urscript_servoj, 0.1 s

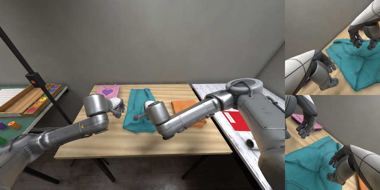R joints 75 44 -95 135 23 -90 112, 537 -45 62, 13 1 -99, 99 5 13, 25, tips 15 30 134, 25 72 136, 7 71 135, -12 72 131. L joints 38 44 -49 138 24 -93 61, 539 120 82, 9 -2 -100, -96 27 -9, 26, tips 15 -29 134, 25 -71 136, 7 -71 135, -11 -72 132. Torso joints 633. Base. Camera 140 -2 561, 76 -2 -65, -3 -100 0
servoj([1.3006, 0.7699, -1.6592, 2.3540, 0.4080, -1.5756, 1.9486]) # right
rq_move(193) # right
set_thumb([0.015, 0.030, 0.134]) # right
set_index([0.025, 0.072, 0.136]) # right
set_middle([0.007, 0.071, 0.135]) # right
set_ring([-0.012, 0.072, 0.131]) # right
servoj([0.6580, 0.7659, -0.8590, 2.4125, 0.4217, -1.6158, 1.0714]) # left
rq_move(192) # left
set_thumb([0.015, -0.029, 0.134]) # left
set_index([0.025, -0.071, 0.136]) # left
set_middle([0.007, -0.071, 0.135]) # left
set_ring([-0.011, -0.072, 0.132]) # left
set_torso([0.633])
set_base([0.000, 0.000, 0.0000])

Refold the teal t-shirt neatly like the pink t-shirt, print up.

servoj([1.2906, 0.7601, -1.6652, 2.3530, 0.3958, -1.5936, 1.9628]) # right
rq_move(194) # right
rq_move(190) # left
set_index([0.025, -0.072, 0.135]) # left
set_ring([-0.011, -0.072, 0.131]) # left
